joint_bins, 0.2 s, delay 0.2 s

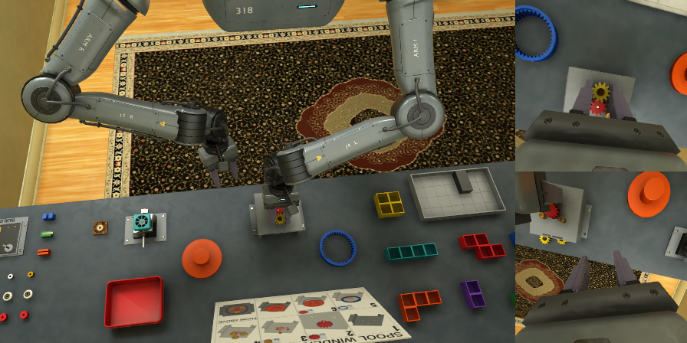R joints 49 49 -99 128 -50 -58 -56, 276 -149 948, 28 11 -95, 38 -93 0, 44. L joints 55 11 -104 87 -58 -52 -22, 388 -4 879, 35 0 -94, 1 -100 0, 32. Torso joints 687. Base. Camera 768 -125 1942, -45 6 -89, 10 99 1

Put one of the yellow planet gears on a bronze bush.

128 128 128 128 128 128 128 121 128 128 128 128 129 128 128 31 128 128 128 128
